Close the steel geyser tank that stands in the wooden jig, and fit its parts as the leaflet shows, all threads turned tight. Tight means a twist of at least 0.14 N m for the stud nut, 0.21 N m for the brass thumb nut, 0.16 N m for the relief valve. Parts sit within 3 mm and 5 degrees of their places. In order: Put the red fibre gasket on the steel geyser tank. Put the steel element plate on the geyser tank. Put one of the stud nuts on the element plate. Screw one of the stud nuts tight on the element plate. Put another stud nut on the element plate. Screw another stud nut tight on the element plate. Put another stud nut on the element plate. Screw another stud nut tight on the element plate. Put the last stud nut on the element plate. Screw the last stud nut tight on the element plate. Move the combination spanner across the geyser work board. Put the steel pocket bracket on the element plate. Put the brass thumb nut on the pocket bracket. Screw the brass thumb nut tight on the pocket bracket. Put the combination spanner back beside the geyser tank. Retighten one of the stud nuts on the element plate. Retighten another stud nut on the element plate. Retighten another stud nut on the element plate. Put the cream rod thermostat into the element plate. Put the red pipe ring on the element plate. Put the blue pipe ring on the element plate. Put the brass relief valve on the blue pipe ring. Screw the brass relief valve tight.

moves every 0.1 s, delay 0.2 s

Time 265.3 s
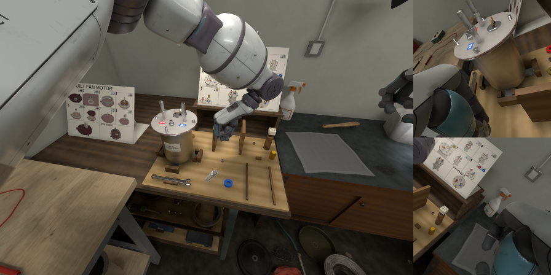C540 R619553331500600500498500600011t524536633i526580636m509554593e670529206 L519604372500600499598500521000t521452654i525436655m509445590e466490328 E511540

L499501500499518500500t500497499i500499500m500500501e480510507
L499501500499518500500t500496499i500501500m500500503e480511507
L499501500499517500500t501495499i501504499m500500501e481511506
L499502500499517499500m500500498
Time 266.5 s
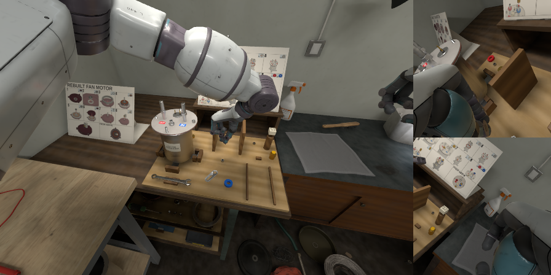C540 R619553331499600500498500600011t524536633i526580636m509554593e670529206 L518605372499600494585498447000t521452654i526436655m509446591e444499334 E511540

L498503500498517499500t500495499i500503499m500500498e486497498
L499503500498517499500m500500496
L499503500499517498500
L498503500499517498500i501503499m500500497
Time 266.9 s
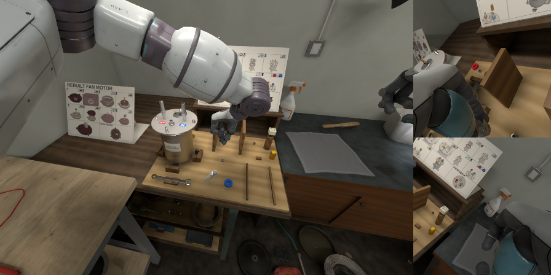C540 R619553331500600500498500600011t524536633i526580636m509554593e670529206 L517606372498600492568495427000t521451653i525434655m509446590e439498333 E511540

L498504500499517498500e483500498
L499504501498517498500e482498497
L499503501498517498500
L499504500499517498500m500500499
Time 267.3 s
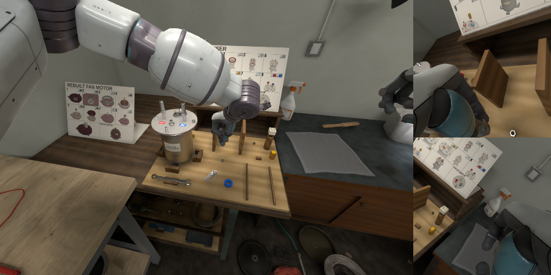C540 R619553331500600500498500600011t524536633i526580636m509554593e670529206 L517608372498600491547493412000t521450653i525434655m509445587e432498332 E511540

L499504500499517498500
L498504500498517498500t501497498
L499504501498517498500e480503497
L499505501498517498500e482503497
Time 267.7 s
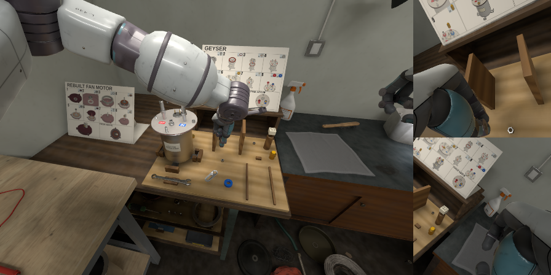C540 R619553331499600500498500600011t524536633i526580636m509554593e670529206 L516610372498599488520489403000t521450653i525434655m509445586e422499331 E511540

L499505500499517497500t500497499e481505497
L499506500499517497500
L499507500498516497500
L498511500498514498500
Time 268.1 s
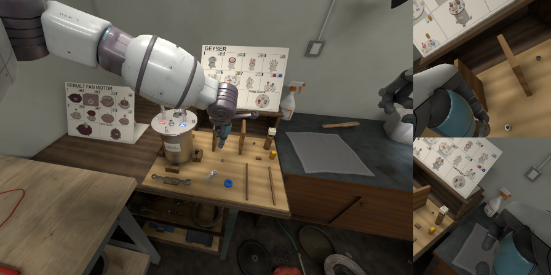C540 R619553331499600500498500600011t524536633i526580636m509554593e670529206 L516612372498599487495487401000t521450653i526434655m509445586e415501330 E511540

L498521501
L499530500500502499500e491533507
L500531500
L499524501
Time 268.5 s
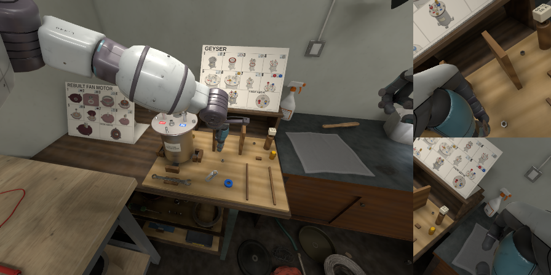C540 R619553331500600500498500600011t524536633i526580636m509554593e670529206 L515620372497599486482485403000t521450653i526434655m509445586e410510332 E511540

L500511501
L500504499500500500500
hold
hold
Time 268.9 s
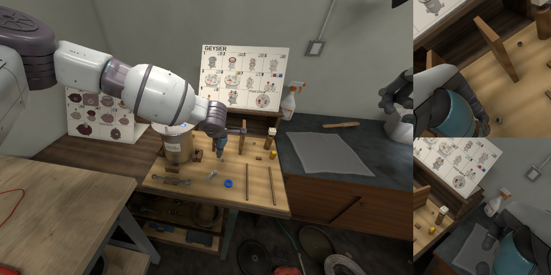C540 R619553331500600500498500600011t524536633i526580636m509554593e670529206 L515627372498599486482485403000t521450653i526434655m509445586e410516333 E511540

L504505499
L509510498
L510513498
L507512499t500497499
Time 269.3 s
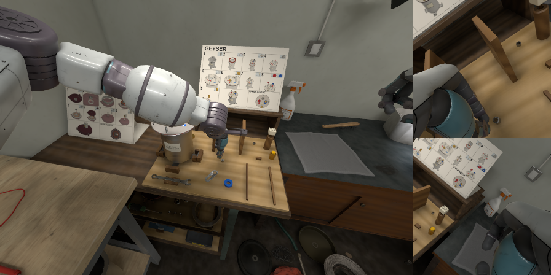C540 R619553331500600500498500600011t524536633i526580636m509554593e670529206 L516628372498599485482485403000t521450653i526434655m509445586e411516333 E511540

L503508499
Li500502499
hold
Li501502499
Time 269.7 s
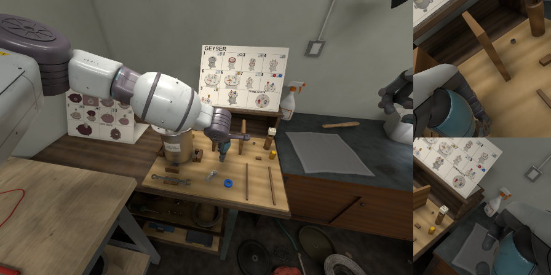C540 R619553331500600500498500600011t524536633i526580636m509554593e670529206 L519632371497599486482485403000t521451653i525434655m509445586e414519335 E511540

hold
L500502500
L500505500
L500506500e504501501
L500506499
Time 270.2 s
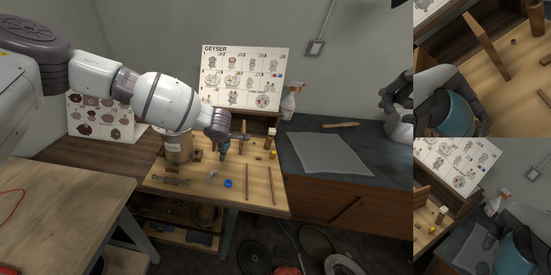C540 R619553331500600500498500600011t524536633i526580636m509554593e670529206 L519632372498599486482485403000t521450652i526434655m509445586e414520335 E511540

L500505499
L500500500
hold
hold
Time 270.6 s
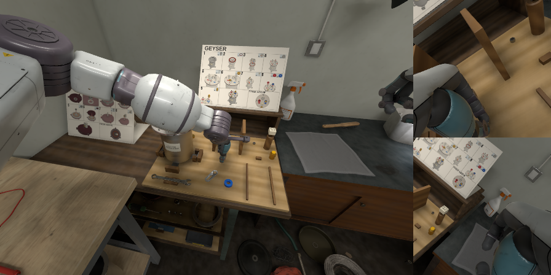C540 R619553331500600500498500600011t524536633i526580636m509554593e670529206 L519634372498599486482486403000t521450652i526434655m509445586e415520335 E511540

hold
hold
hold
hold
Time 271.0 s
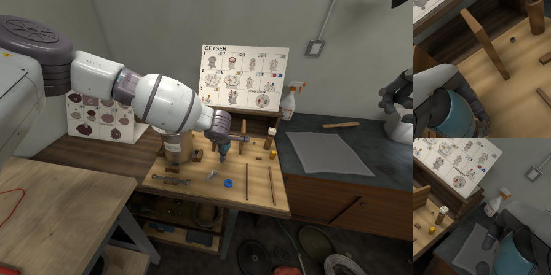C540 R619553331500600500498500600011t524536633i526580636m509554593e670529206 L519634371498599486482485403000t521450652i526434655m509445586e415520335 E511540

L501500500
L505501501
L508501501
L510502502
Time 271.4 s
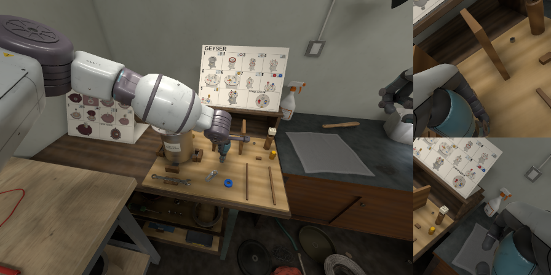C540 R619553331500600500498500600011t524536633i526580636m509554593e670529206 L520634372498599486482485403000t521450652i526434655m509445586e416520335 E511540

L510502502
L510502502
L508501501
L504500501500500500500
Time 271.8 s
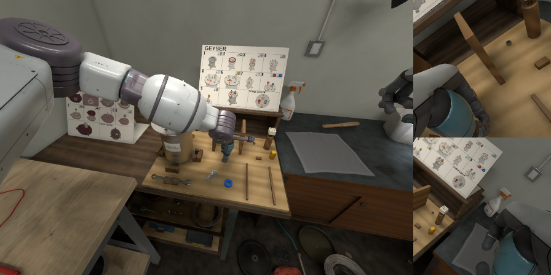C540 R619553331500600500498500600011t524536633i526580636m509554593e670529206 L523634372497599485482485403000t521450652i526434655m509445586e418521336 E511540

hold
hold
hold
L500495500t500498499
L500489500
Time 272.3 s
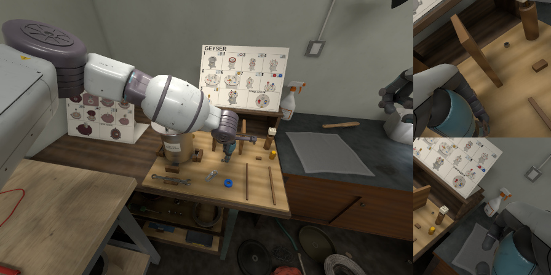C540 R619553331500600500498500600011t524536633i526580636m509554593e670529206 L525634373497599485482485403000t521450652i526434655m509445586e420522337 E511540

L500487500
L500490499
L500494499
hold
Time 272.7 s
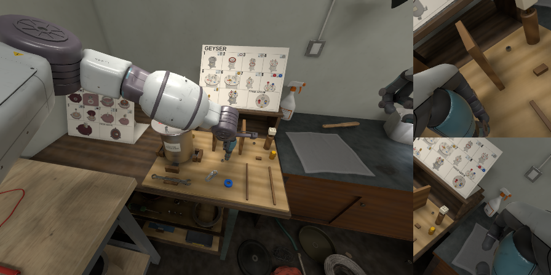C540 R619553331500600500498500600011t524536633i526580636m509554593e670529206 L525630373498599486482485403000t521450652i526434655m509445586e419519336 E511540

hold
hold
Lt500499500i500499501
Lt500512503i498483504m500500501
Lt499530504i496468503m500500503
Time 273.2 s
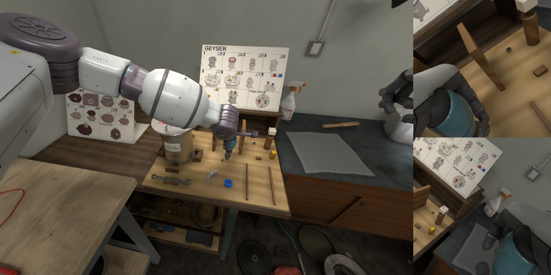C540 R619553331500600500498500600011t524536633i526580636m509554593e670529206 L525629372498599485482485403000t521450652i526433656m509445586e419519336 E511540

Lt501549502i497446497m500500506
Lt501552496m500500506
hold
Li499486496
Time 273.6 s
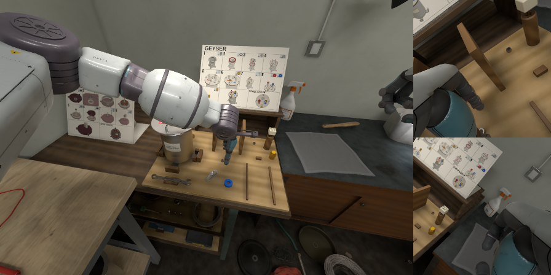C540 R619553331500600500498500600011t524536633i526580636m509554593e670529206 L525629372497599485482485403063t521498656i523384657m509446591e419519336 E511540

Lt500505499
hold
Lt500493502i500501501
L500500500500496501500t500489502i500506502
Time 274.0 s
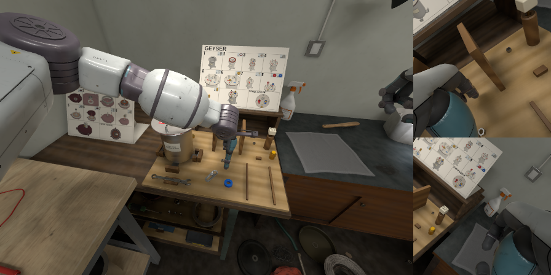C540 R619553331500600500498500600011t524536633i526580636m509554593e670529206 L525629372497599485482485403087t521515651i522371653m509446593e419519336 E511540

L501500500501492501500t500487501i500509501e511498502
L502501499501488501500t500489500i499510501
L501501499502485502500i499510500
L501502499502483502500i500509500
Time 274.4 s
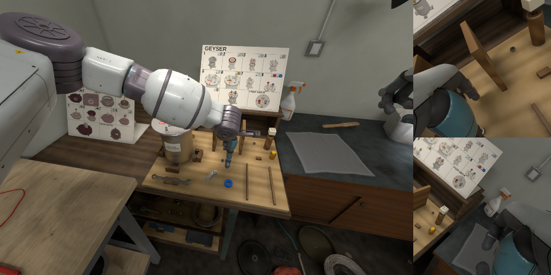C540 R619553331500600500498500600011t524536633i526580636m509554593e670529206 L525630373498599486490486402071t521504653i522379655m509446593e421519336 E511540

L502500499502482502500t500499498i500510500e521500504
L502501499502482502500t500495500i500510498
L502500499502483503500t500491500i501511492
L502501498501483503500t500491498i502510486e521500503
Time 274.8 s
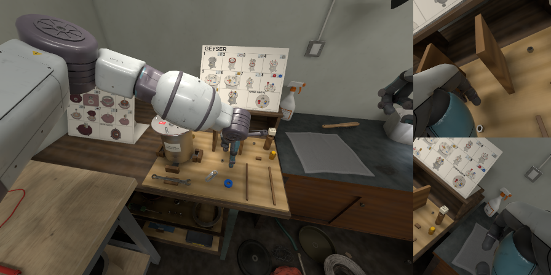C540 R619553331500600500498500600011t524536633i526580636m509554593e670529206 L525630372499599488515488402058t521497653i521392655m509446593e427520338 E511540

L502501499502482502500t501490492i503509484
L501501499502482502500t502489484i502508489
L502500499502483502500t502491483i501509495
L501500499502483502500t501492488i501509499e519502502
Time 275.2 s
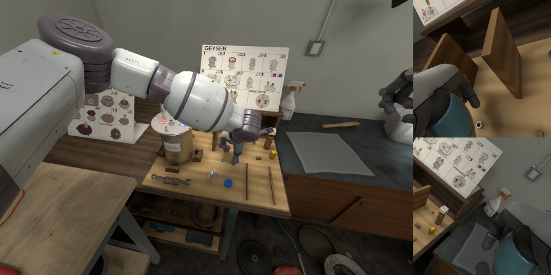C540 R619553331500600500498500600011t524536633i526580636m509554593e670529206 L526630372499600490543492410034t523481645i524408636m509446593e437520339 E511540

Re500500500 L502501498501482502500t501492495i501505500
L502501498501482502500t500491499i500505500
L503499500502483501500t500492500i500504500
L501504498502483501500t500497500
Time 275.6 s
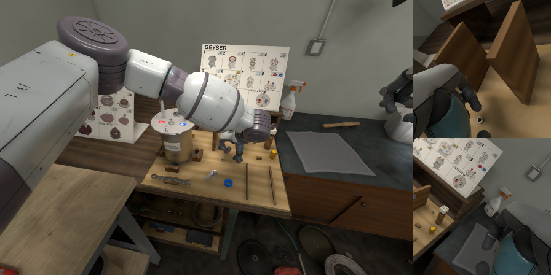C540 R619552331500600500498500600011t524536633i526580636m509554593e670529206 L527630371499600492565495424019t524471633i526417635m509446593e445521339 E511540

L501501499502483501500t500499500i500501500
L501500499501482501500t500498500
L502501499501482501500t500499500
L502501499501482501500t500499499i500502499m500500499
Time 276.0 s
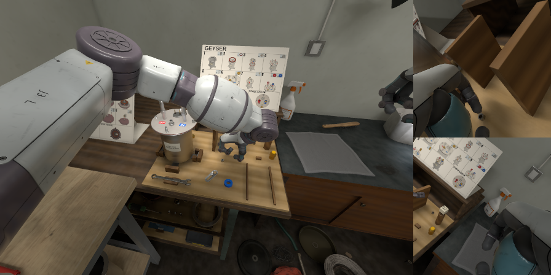C540 R619553331500600500498500600011t524536633i526580636m509554593e670529206 L527631371500600494580497441014t524467634i526420635m509446593e449524340 E511540

L502501499502483501500i500500499m499500500e513506500
L501501499502483501500t500499500i500499500
L502501499501483500500i500499501
L502501499501482500500
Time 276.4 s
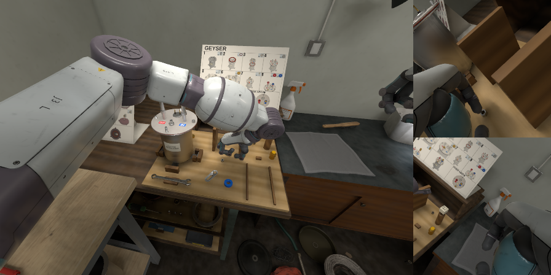C540 R619553331500600500498500600011t524536633i526580636m509554593e670529206 L528631370500600497594499467012t524465633i526420635m508446593e455528340 E511540

L501501499501483500500t500499500
L501500499501485500500e508505500
L501501499501487500500
L503502497500490500500e517480496
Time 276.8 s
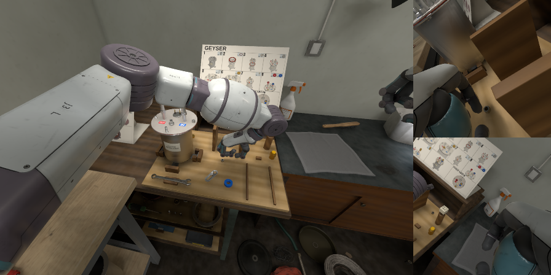C540 R619553331500600500498500600011t524536633i526580636m509554593e670529206 L529631370500600499600499491011t524464633i526420636m508446593e457532340 E511540

L502502498500491500500e530457491
L500497502501493500500e527459491
hold
hold
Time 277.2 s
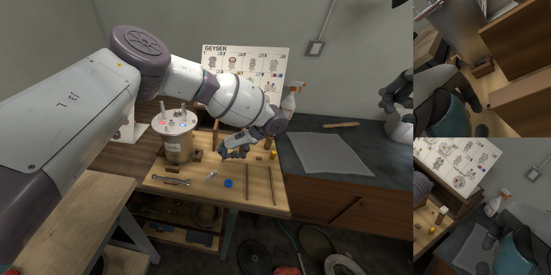C540 R619553331500600500498500600011t524536633i526580636m509554593e670529206 L529631370501600500600499505011t524464633i526420636m508446593e466520338 E511540

hold
hold
hold
hold
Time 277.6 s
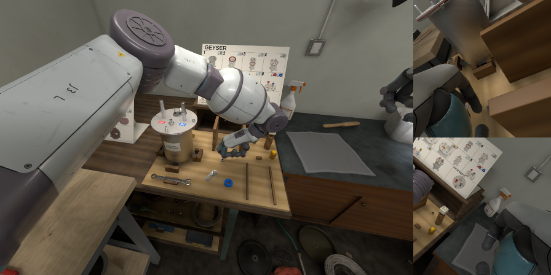C540 R619552331500600500498500600011t524536633i526580636m509554593e670529206 L529631370501600500600499505011t524464633i526420636m508446593e467519337 E511540

L501500499
hold
hold
hold
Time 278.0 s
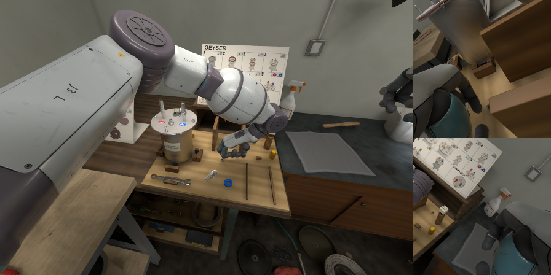C540 R619552331500600500498500600011t524536633i526580636m509554593e670529206 L529631370501600500600499505011t524464633i526420636m508446593e467519337 E511540

hold
L500491495e500490498
L500483490e506475494
L501477487e510464490
L501478485e511463488
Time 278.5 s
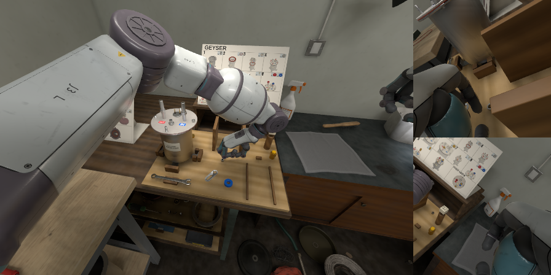C540 R619553331500600500498500600011t524536633i526580636m509554593e670529206 L529629368501600500600499505011t524464633i526420636m508446593e467514336 E511540

L501479488e508468489
L500484491e507477491
L500491496e503488495
hold
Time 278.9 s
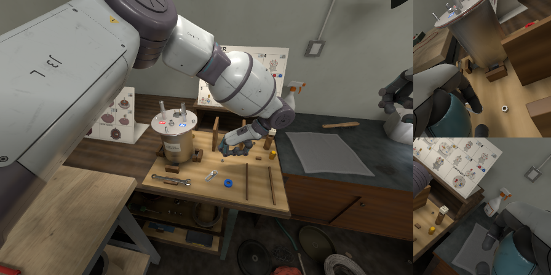C540 R619553331500600500498500600011t524536633i526580636m509554593e670529206 L530621364501600500600499505011t524464633i526420636m508446593e470504333 E511540

L500500500
L500500500
L499501501
L496508505500498501500
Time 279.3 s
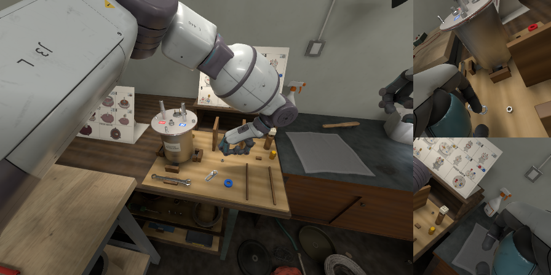C540 R619553331500600500498500600011t524536633i526580636m509554593e670529206 L530619362501600500600499505011t524464633i526420636m508446593e471500331 E511540

L493516510500496501500e504509502
L490522513500496500500e504511503
L489522514501495500500e503513504
L490519512501495500500e502513504
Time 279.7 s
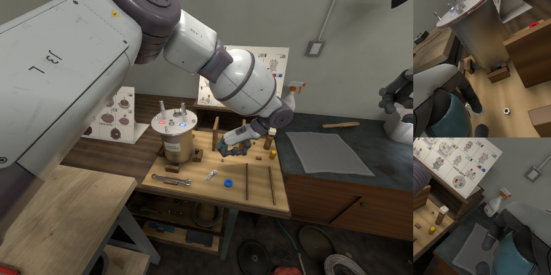C540 R619553331500600500498500600011t524536633i526580636m509554593e670529206 L528623365500600500600500509011t524464633i526420636m508446593e472502332 E511540

L492516509e500510503
L496508505500499500500
hold
L500501500
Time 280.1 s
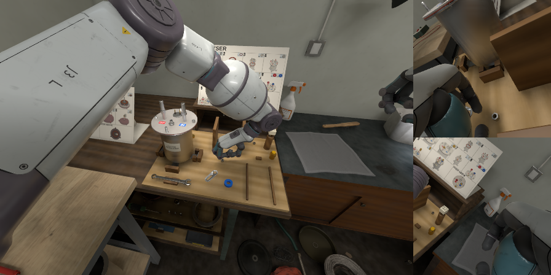C540 R619553331500600500498500600011t524536633i526580636m509554593e670529206 L524631370500600500599500514011t524464633i526420636m508446593e472508334 E511540

hold
hold
hold
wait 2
L499499501
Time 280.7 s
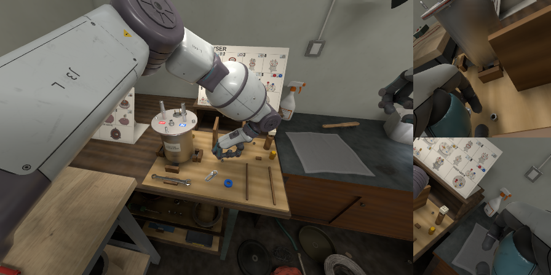C540 R619553331500600500498500600011t524536633i526580636m509554593e670529206 L524632370500600500599500514011t524464633i526420636m508446593e472508334 E511540

hold
L500500500
hold
L498504501500496500500e510497497
L493510504500490500500e520491492
L491514506500487500500e523494492
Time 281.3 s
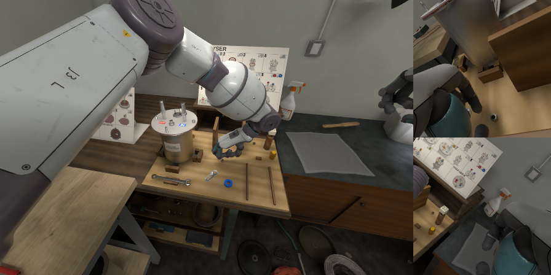C540 R619553331500600500498500600011t524536633i526580636m509554593e670529206 L523632370500600500599500515011t524464633i526420636m508446593e474508333 E511540

L493514507500489500500e516502496
L496513505499494500500
L498507503
L499501501500499500500
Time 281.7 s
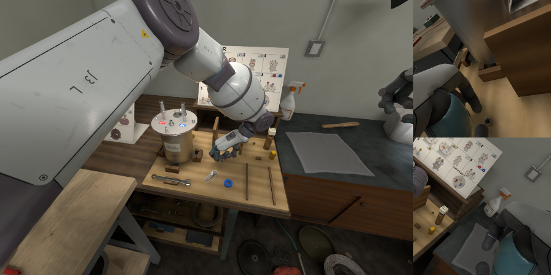C540 R619553331500600500498500600011t524536633i526580636m509554593e670529206 L520637372500600500595500530011t524464633i526420636m508446593e480508332 E511540

hold
hold
L500501500
L500503500500501499500
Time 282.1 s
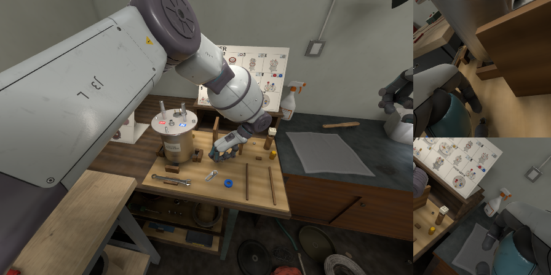C540 R619553331500600500498500600011t524536633i526580636m509554593e670529206 L520638372500600499595501531011t524464633i526420636m508446593e480509332 E511540

L500504500
L500504500
L500504500
L500505500
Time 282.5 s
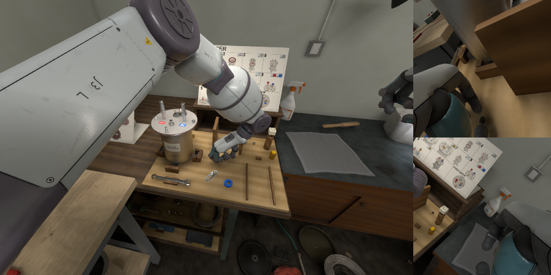C540 R619553331500600500498500600011t524536633i526580636m509554593e670529206 L520639372500600499595500531011t524464633i526420636m508446593e480509332 E511540

L500504500
hold
hold
hold
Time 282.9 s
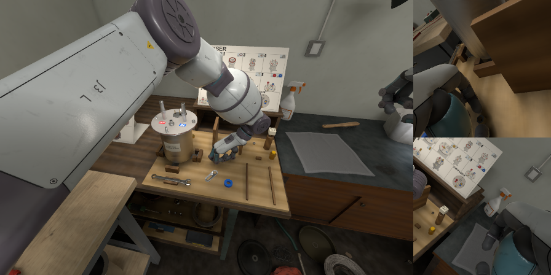C540 R619553331500600500498500600011t524536633i526580636m509554593e670529206 L520641372500600499595500531011t524464633i526420636m508446593e480511332 E511540

L500501500
L500503500
L500505500
L500500500
hold
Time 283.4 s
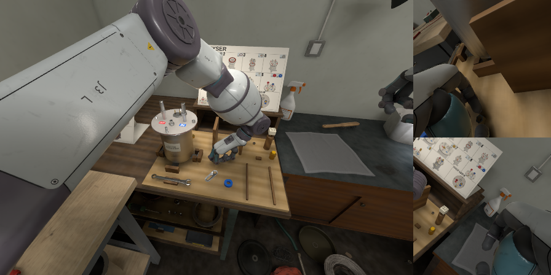C540 R619553331500600500498500600011t524536633i526580636m509554593e670529206 L520642372500600499595500531011t524464633i526420635m508446593e480511332 E511540

hold
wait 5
L499500500
Li499500500
hold
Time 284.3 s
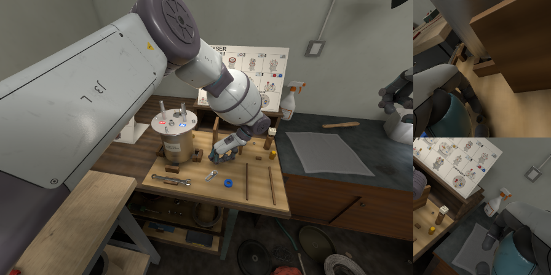C540 R619553331500600500498500600011t524536633i526580636m509554593e670529206 L520642372500600499595500531011t524464633i526420635m508446593e480511332 E511540

hold
Lt500497500i500504500
Lt500496500i501505500
Li501505500
Lt500497500i501505500
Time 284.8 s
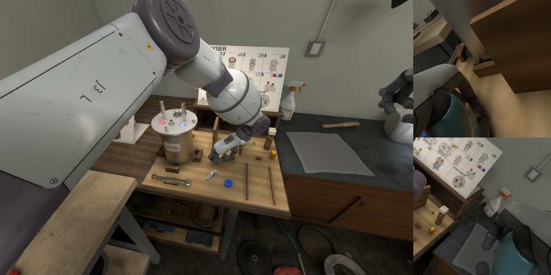C540 R619553331500600500498500600011t524536633i526580636m509554593e670529206 L519641372500600499595500531009t524462633i526422635m508446593e480511332 E511540

Li500505500
Lt500497500i500505500
Lt500496500i501505500
L501501501t500499499i500501499
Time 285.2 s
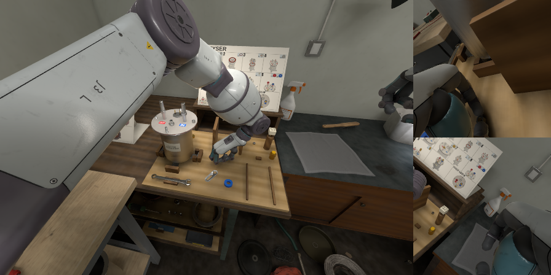C540 R619553331500600500498500600011t524536633i526580636m509554593e670529206 L519641372500600499595500531002t524459634i527428636m508446593e479511332 E511540

Lt501497497i501503497m501500497
Lt501495496i501506496m501501496
Lm500500496
Lt501494498m500500496
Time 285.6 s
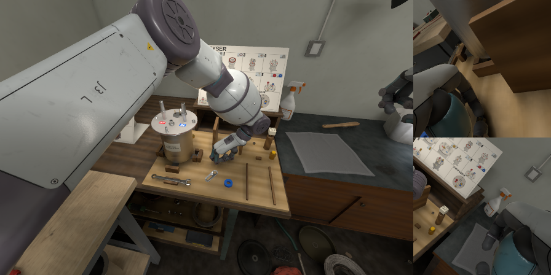C540 R619553331500600500498500600011t524536633i526580636m509554593e670529206 L520642373500600499595500531000t524458632i527429635m509446590e480511332 E511540

L500501499i501506498m500500496
Lm500500496
L500502500m500500496
hold
